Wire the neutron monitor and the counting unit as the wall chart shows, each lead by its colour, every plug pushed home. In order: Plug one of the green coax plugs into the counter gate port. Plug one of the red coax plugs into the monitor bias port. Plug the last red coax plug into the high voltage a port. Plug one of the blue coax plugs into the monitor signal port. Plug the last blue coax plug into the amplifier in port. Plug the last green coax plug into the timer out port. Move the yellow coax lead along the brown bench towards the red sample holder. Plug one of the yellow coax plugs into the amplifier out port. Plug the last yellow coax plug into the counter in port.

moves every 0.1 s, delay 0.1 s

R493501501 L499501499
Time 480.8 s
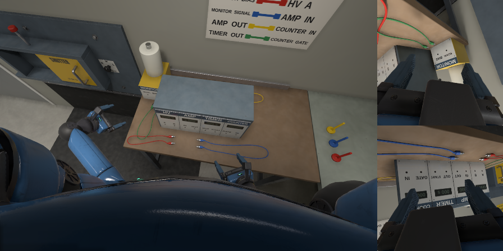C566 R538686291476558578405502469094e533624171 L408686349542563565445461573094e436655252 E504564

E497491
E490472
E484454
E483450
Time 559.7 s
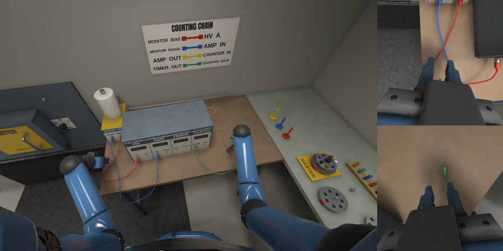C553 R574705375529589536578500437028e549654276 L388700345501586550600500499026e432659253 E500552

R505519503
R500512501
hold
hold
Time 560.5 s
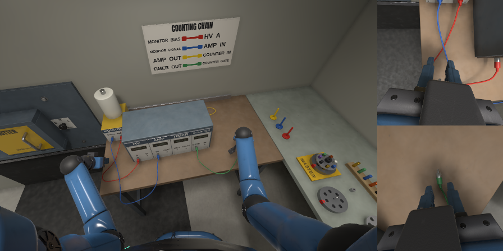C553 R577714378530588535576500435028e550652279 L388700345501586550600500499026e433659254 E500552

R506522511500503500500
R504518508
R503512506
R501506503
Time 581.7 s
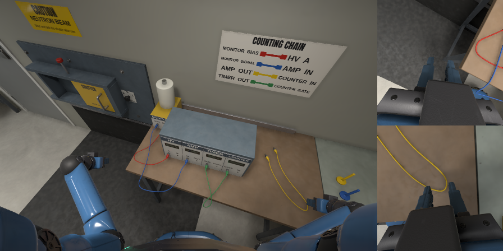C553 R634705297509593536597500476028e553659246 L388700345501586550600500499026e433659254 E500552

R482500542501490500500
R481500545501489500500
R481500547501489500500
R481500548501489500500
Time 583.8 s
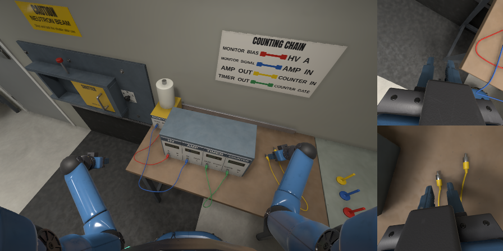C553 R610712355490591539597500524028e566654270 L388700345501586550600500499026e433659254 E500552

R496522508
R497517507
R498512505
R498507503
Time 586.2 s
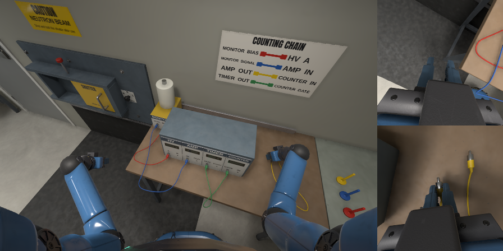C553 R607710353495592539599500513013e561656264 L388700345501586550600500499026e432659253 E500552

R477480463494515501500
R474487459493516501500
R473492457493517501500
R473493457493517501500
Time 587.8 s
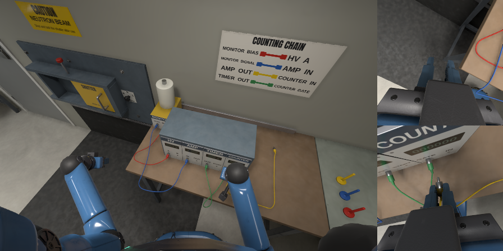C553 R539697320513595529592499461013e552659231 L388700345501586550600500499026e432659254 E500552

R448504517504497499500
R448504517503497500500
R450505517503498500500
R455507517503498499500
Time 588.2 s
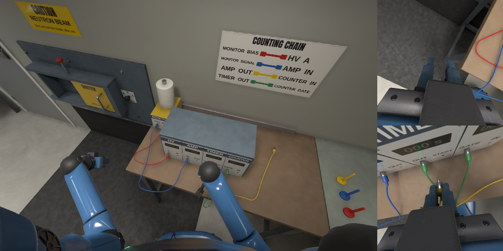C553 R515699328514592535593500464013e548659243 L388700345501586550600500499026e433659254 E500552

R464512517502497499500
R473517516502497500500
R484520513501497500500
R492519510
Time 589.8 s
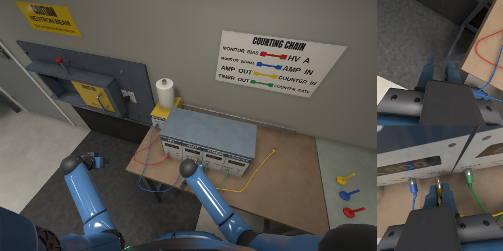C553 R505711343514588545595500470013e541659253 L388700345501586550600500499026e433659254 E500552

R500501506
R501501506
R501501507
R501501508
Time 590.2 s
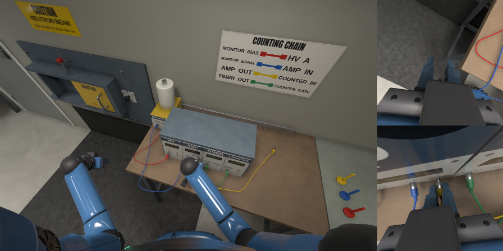C553 R506711344514589544595500470013e540659254 L388700346501586550600500499026e433659254 E500552

R501501509
R502501510
R502501511
R502501510
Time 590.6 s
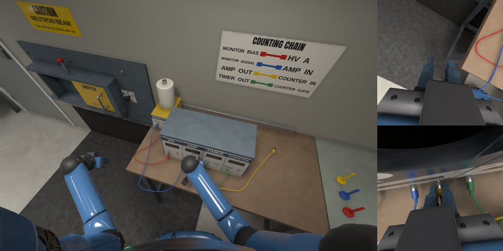C553 R506711346514589544595500470013e540658256 L388700346501586551600500499026e433659254 E500552

hold
hold
R500502504501500499500
R498502501500500500500
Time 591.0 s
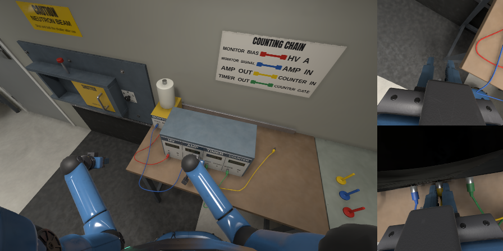C553 R506711346514589543595500470013e540658256 L388700346501586551600500499026e433659254 E500552

R498502500
R498502500500500500515
R499502500500500500513
hold
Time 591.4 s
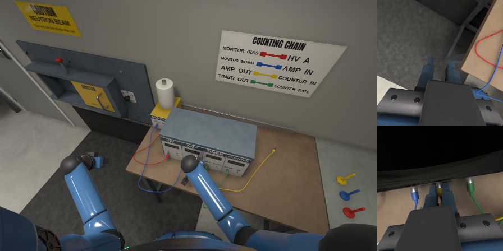C553 R506711345514589543595500470019e540658255 L388700345501586550600500499026e432659253 E500552

hold
R498499501
R497491496
R497482491
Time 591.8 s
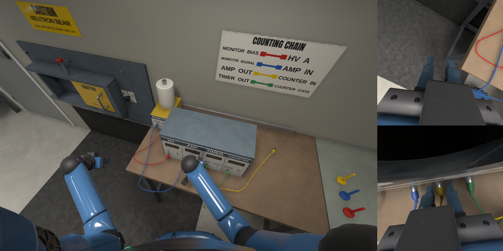C553 R506710345514589543595500470026e540659254 L388700345501586550600500499026e433659254 E500552

R504481488
R513485487500501499505
R525491486
R536497485499502500500
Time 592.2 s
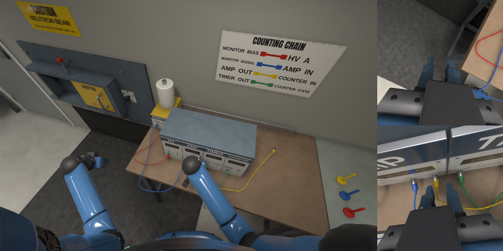C553 R512702338514589543595500469026e545659248 L388700345501586550600500499026e433659254 E500552

R544501484498503500500
R549503483499503500505
R550503482499503500497
R550503481499503500500
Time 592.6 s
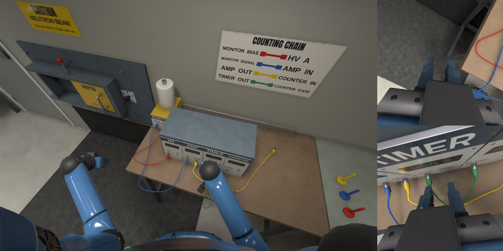C553 R530702331515590541594500466031e551659234 L388700345501586550600500499026e432659253 E500552

R549502482499503500500
R549501482499503500500
R550501483
R551502485500502499500
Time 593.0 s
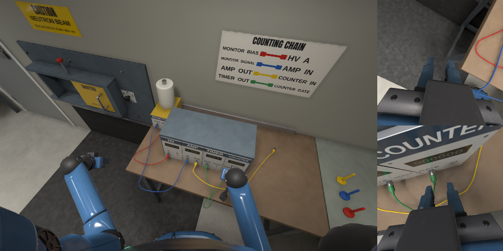C553 R555702321515591539593501462028e549656220 L388700345501586550600500499026e432659254 E500552

R551502491500503499500
R552502498500502500500
R551502511500502500500
R548503522501503499500
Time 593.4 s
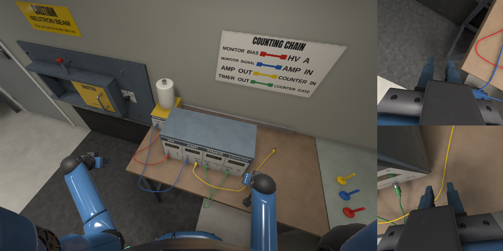C553 R579702320516591539591502459028e540657224 L388700346501586551600500499026e433659254 E500552

R544503532501503499500
R541502538500503500500
R538501542500504499500
R535501543499504499500
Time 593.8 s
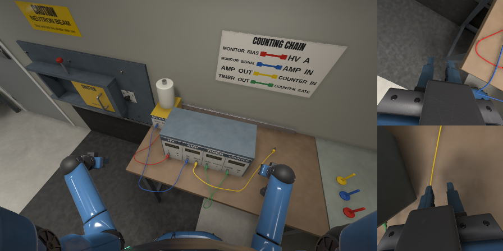C553 R597703335518590539589502455028e547659243 L388700345501586550600500499026e432659253 E500552

R533500543499504499500
R533499543499504499500
R531499542499504500500
R529500540499504500500
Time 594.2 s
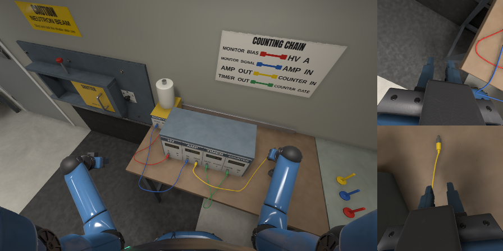C553 R611703351520591537587501450028e559656264 L388700345501586550600500499026e433659254 E500552

R524504533499503499500
R518509525499502499500
R510515515
R503517507500501500500
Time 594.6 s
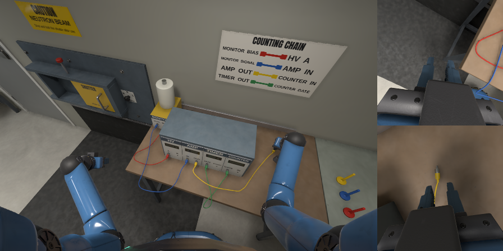C553 R621707364522591534585500447028e566651276 L388700345501586550600500499026e432659253 E500552

R500512502
R499504502
hold
R498501501
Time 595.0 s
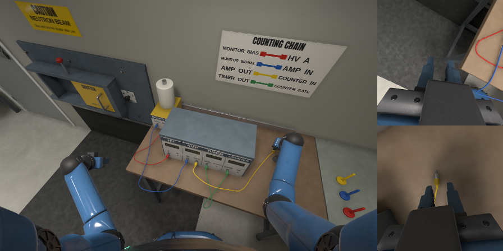C553 R622709365522591534584500446028e567651277 L388700345501586550600500499026e433659254 E500552

R498503501
R498510505500504500500
R498518509500507500500
R499523511500507500500
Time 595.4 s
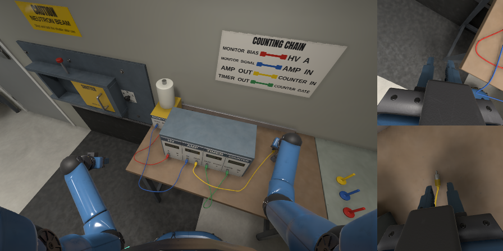C553 R622713366524591533581500442028e567650279 L388700345501586550600500499026e433659254 E500552

R500524510500505500500
R501519508500503500500
R502513505
R500507503
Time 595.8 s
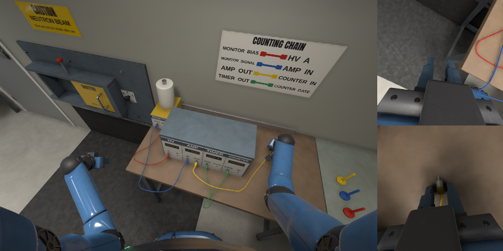C553 R622722369525591532578500438028e569647284 L388700345501586550600500499026e432659253 E500552

hold
R499501501
R499501501500500500472
hold
hold
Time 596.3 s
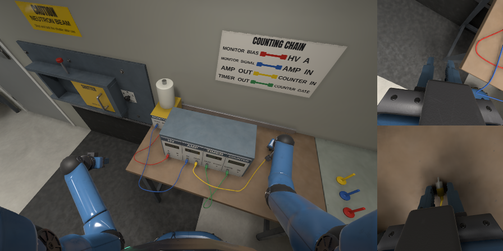C553 R622722370525591532578500438028e569647284 L388700345501586550600500499026e433659254 E500552

hold
hold
hold
R499501501
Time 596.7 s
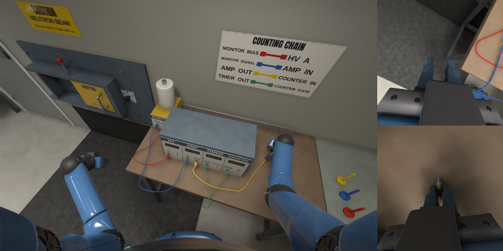C553 R622722370525591532578500438013e569647284 L388700345501586550600500499026e432659254 E500552

hold
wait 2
R498492498
R496483495
R492476490499500500500
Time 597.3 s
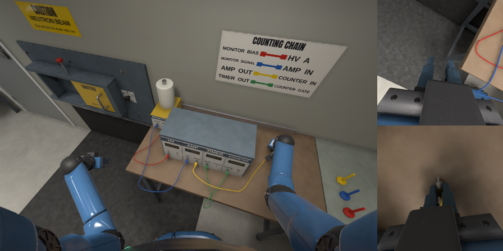C553 R622719369525591532578500438013e568649281 L388700345501586550600500499026e432659253 E500552

R488472484
R482472475498499501500
R476476467497498502500
R472484461496498502500
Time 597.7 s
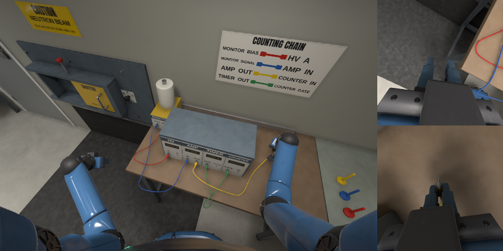C553 R615706357523592530579500439013e561654270 L388700345501586550600500499026e433659253 E500552

R470491458495498502500
R469495457495498503500
R469496456495498503500
R469496456495497503500
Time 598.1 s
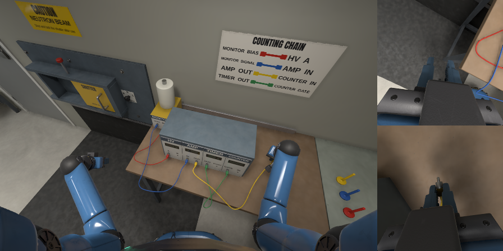C553 R603702341520595526581500441013e553659254 L388700345501586550600500499026e433659254 E500552

R468496457495497503500
R466497458495497503500
R463498461496497503500
R457501471499495501500
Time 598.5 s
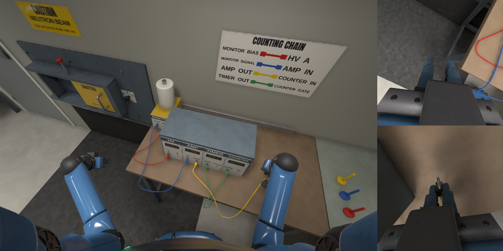C553 R587700320514597520583500445013e545659238 L388700345501586550600500499026e432659254 E500552

R452505482502492499500
R450509493504490498500
R450511502506489498500
R457513509507489498500
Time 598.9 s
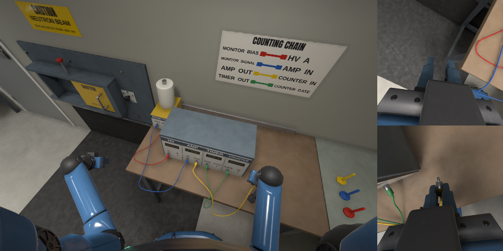C553 R567702315514595528590499457013e544657222 L388700346501586550600500499026e433659254 E500552

R466514512507490498500
R477514513506492498500
R486511511505494498500
R493507507503496499500
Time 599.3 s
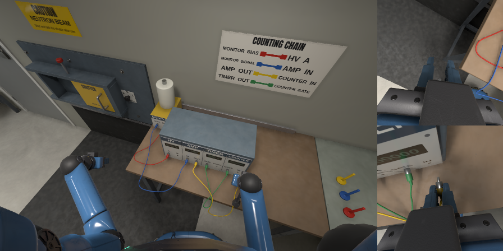C553 R557707319513592537594500467013e548656219 L388700345501586550600500499026e432659254 E500552

hold
hold
hold
hold
R500505506501500500500
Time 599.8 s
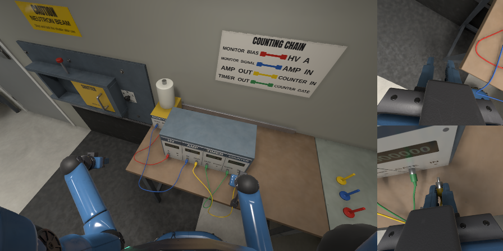C553 R556708320513591539595500470013e548656219 L388700345501586550600500499026e433659254 E500552

R501509510502500499500
R501510511502500499500
R501509510
R501505509501500500500
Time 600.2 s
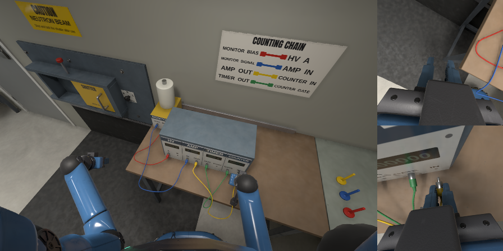C553 R557711324513590541595500470013e547657221 L388700345501586550600500499026e433659254 E500552

R501502508
R500501506
R500501506
R500501506
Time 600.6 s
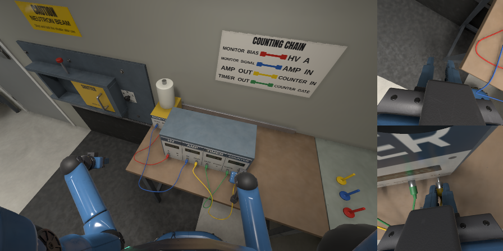C553 R558711327513590542595500470013e547657223 L388700345501586550600500499026e433659254 E500552

R501501506
R501501507
R502501508
R502501509
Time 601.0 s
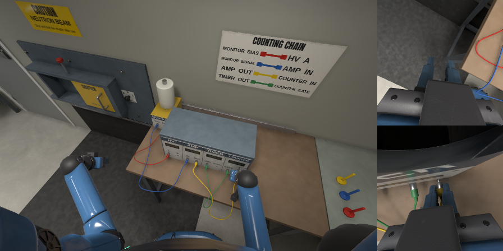C553 R558711328513590541595500470013e547658226 L388700346501586551600500499026e433659254 E500552

R502501510501500499500
R502501511
R502501510
R502501509
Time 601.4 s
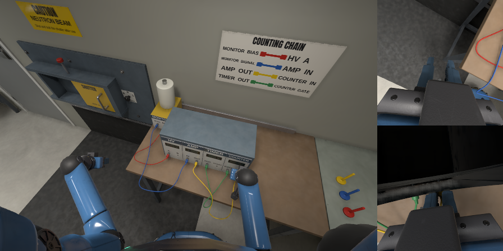C553 R559711329513590541595500470013e547658227 L388700346501586551600500499026e433659254 E500552

hold
hold
hold
R500501505501500500500
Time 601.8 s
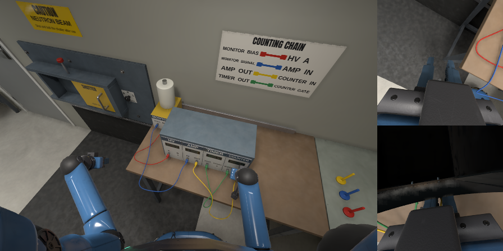C553 R559711330513591540596500470013e547658228 L388700346501586551600500499026e433659255 E500552

R499501501500500500500
R498501500
R498501500500500500514
R499501500500500500513
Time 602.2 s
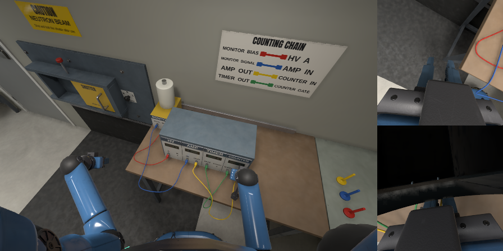C553 R558711328512591540596500470013e547658226 L388700345501586550600500499026e432659253 E500552

hold
hold
R498500501
R497492497
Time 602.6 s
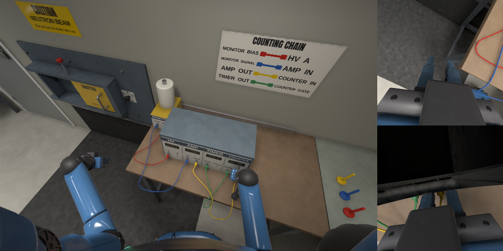C553 R558711328512591540596500470026e547658226 L388700345501586550600500499026e433659254 E500552

R497482492
R500477489
R505477488500498499540
R516479489500496499540
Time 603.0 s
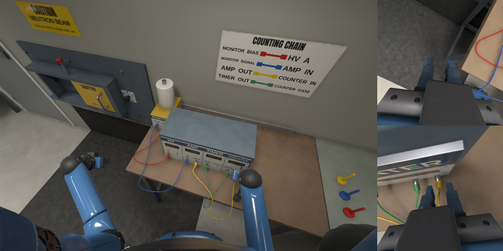C553 R560700323512590541596500473026e546657222 L388700345501586550600500499026e433659254 E500552

R526481490500495500540
R533480491500495500540
R537477492499495500539
R538474494498495500500
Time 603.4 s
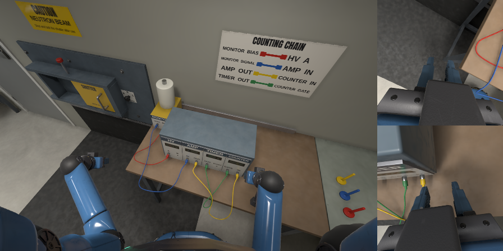C553 R576690318508591541598501480066e540657223 L388700345501586550600500499026e433659254 E500552

R538474495498495500500
R538476491499494500500
R538477487501494501500
R537479483503494500500
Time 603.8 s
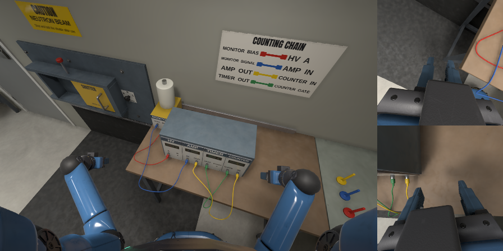C553 R591680314503591542599502488070e540659234 L388700345501586550600500499026e433659253 E500552

R534482479503494499500
R528486479503495499500
R523488480504496498500
R517491484503496498500
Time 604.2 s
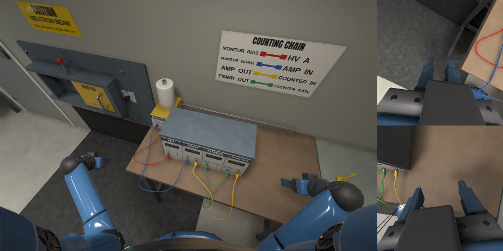C553 R605672303501587549600501497070e541659240 L388700345501586550600500499026e432659254 E500552

R512494488502497499500
R506498494
hold
hold
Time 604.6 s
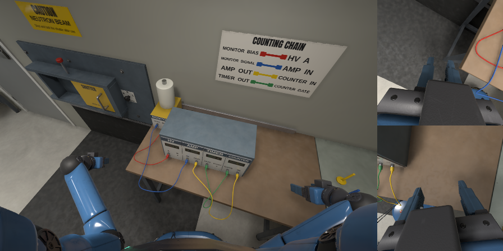C553 R608671300500587550600500500070e543659241 L388700345501586550600500499026e432659254 E500552

hold
hold
hold
hold
